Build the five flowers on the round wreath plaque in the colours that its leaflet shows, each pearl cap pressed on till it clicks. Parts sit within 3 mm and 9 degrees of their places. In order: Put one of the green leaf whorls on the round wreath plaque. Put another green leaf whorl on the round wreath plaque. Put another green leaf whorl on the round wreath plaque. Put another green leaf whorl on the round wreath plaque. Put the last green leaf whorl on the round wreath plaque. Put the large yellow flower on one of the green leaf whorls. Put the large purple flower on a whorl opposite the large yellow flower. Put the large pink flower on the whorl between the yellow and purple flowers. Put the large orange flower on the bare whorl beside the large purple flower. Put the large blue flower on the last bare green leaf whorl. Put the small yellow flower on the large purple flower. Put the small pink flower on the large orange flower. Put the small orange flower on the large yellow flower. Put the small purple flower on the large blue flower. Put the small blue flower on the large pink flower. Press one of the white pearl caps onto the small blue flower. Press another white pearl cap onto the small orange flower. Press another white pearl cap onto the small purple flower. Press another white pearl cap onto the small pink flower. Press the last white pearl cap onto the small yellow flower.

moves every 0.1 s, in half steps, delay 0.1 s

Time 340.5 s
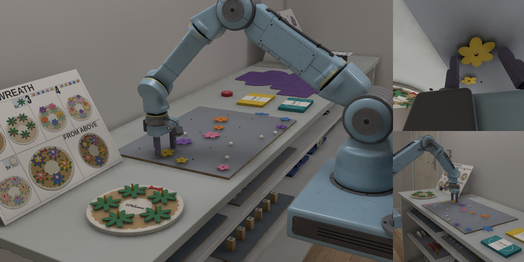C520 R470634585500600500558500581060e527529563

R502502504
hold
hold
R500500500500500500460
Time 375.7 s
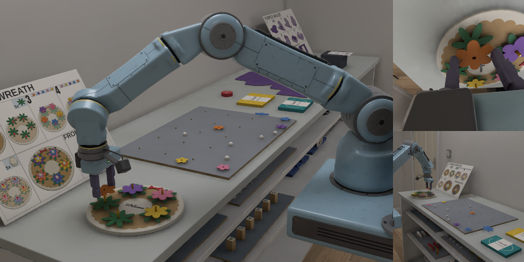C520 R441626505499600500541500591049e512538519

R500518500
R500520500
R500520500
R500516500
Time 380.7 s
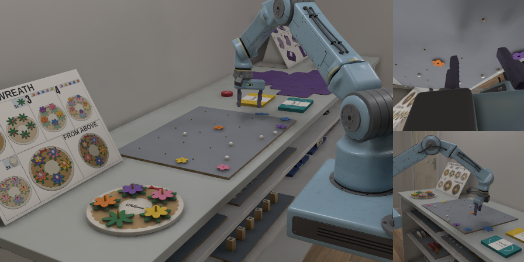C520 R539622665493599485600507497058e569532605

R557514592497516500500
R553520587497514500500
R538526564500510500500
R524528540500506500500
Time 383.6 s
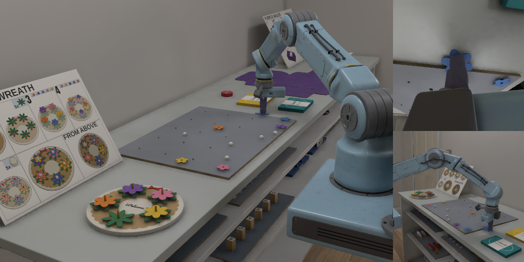C520 R562636688500600499599500485000e576549616

R507504513
hold
R502500504
R500494503
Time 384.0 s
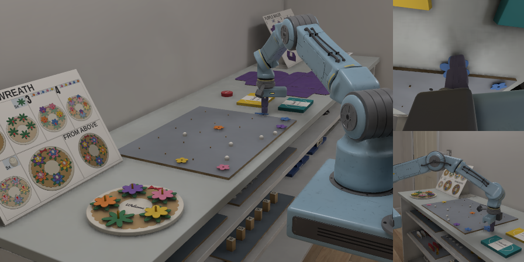C520 R563637690500600499599500485000e577552618

R502486501
R500488500
hold
hold
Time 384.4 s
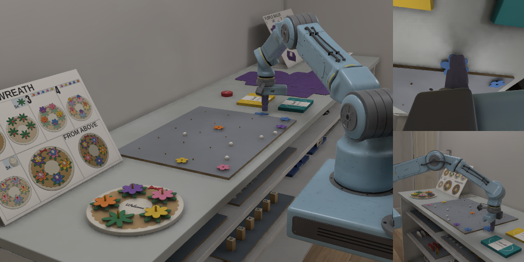C520 R563635690500600500599500485000e577551617

hold
R500490500
R497478500500500500540
R483472499502500501540
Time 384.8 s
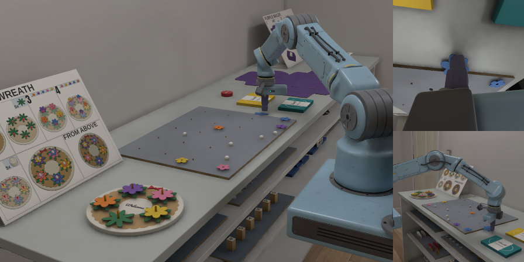C520 R563634690500600500599500485000e577550617

R467476499500500500540
R464484499500500500540
R469494500500500500535
R484500500
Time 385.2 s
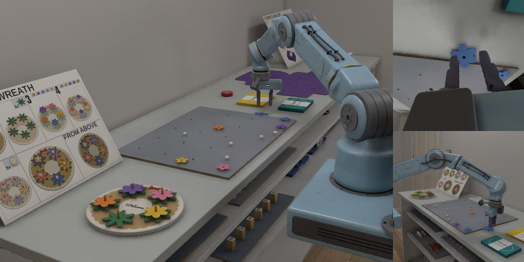C520 R558629690500600500599500485039e574549616

hold
R500500500
hold
R501500498500500500474
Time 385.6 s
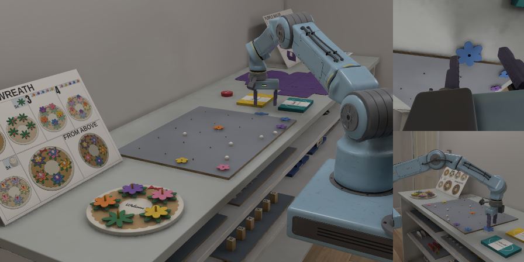C520 R556629690500600500599500485060e573550616

R508506491
R512510482500500500460
R512510479500500500465
R511510480500500500464
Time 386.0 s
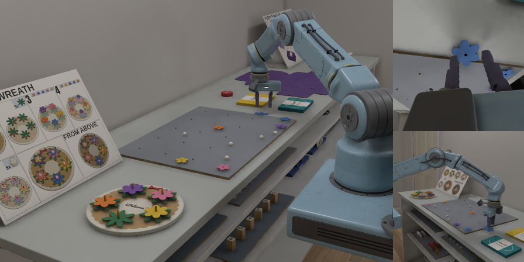C520 R557630688500600500599500485029e574548615

R510512485
R509512489
R504514495
R501516498
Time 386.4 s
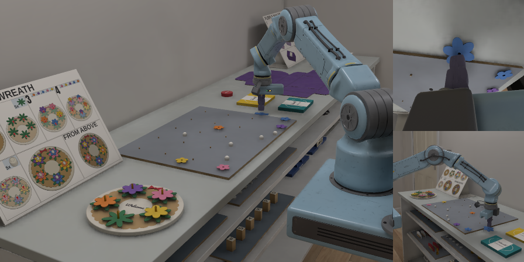C520 R559633685500600500599500485000e574545614

R500514500
R500510500
R500506500
hold
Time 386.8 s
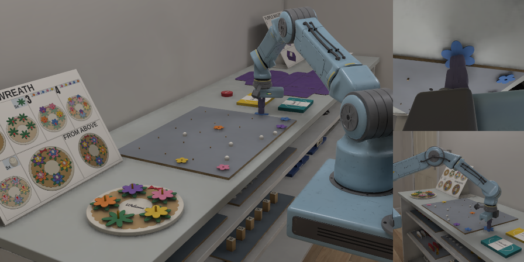C520 R559635685500600500599500485000e574546615

R503504505
R508504512
R510506516
R510506516
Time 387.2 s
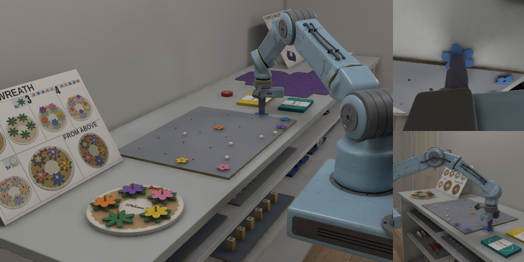C520 R560636686500600500599500485000e575547615

R509504515
R510504516
R509504515
R507502513
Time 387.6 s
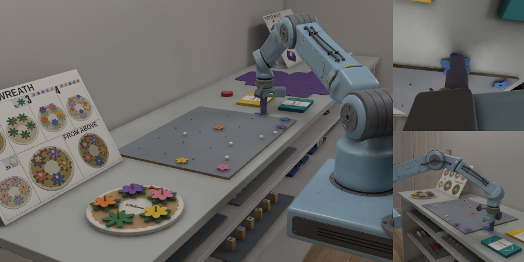C520 R562636690500600500599500485000e576550617

hold
hold
R500492500
R502486501
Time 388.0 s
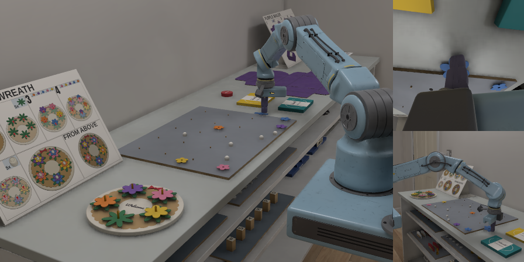C520 R563636691500600500599500485000e577552618

R502488501
hold
hold
R500490500
R496480499500502500540
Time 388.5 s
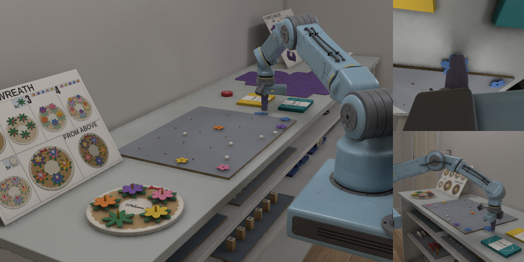C520 R563634691500600500599500485000e577551617

R482474501500504500540
R469476500500504500540
R465484502500504500540
R470494502500506500536
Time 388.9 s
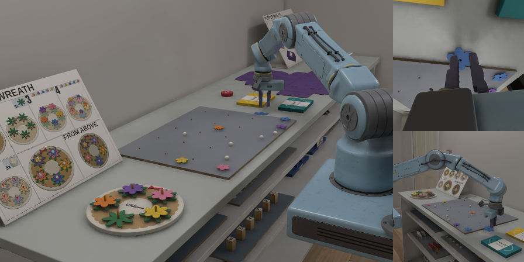C520 R559630691500600500598500483023e575550616

R482500501
hold
hold
hold
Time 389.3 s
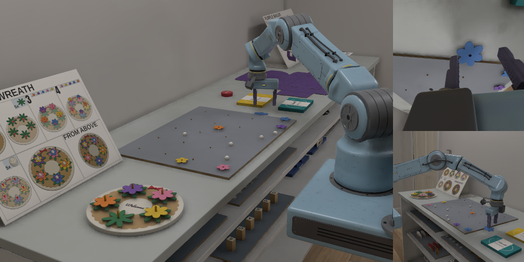C520 R555629691500600500598500480059e572551616

R490510490491504505500
R482522481484508510500
R485530483487508507500
R493530489493504505500
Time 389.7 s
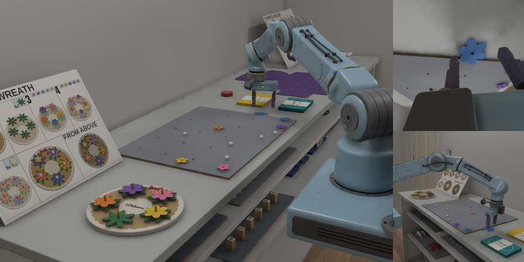C520 R553631689496600494597502477059e573553617

R495524496
R500516500
R501508498
R504504498
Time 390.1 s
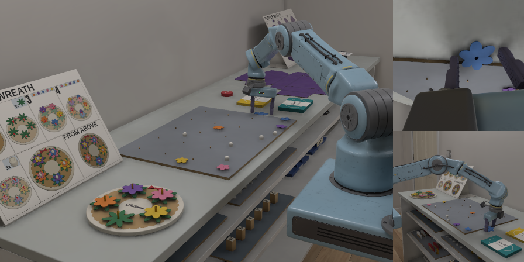C520 R552636688494599491597504475059e573556618

R504500498
R503500500
hold
R500500500500500500460
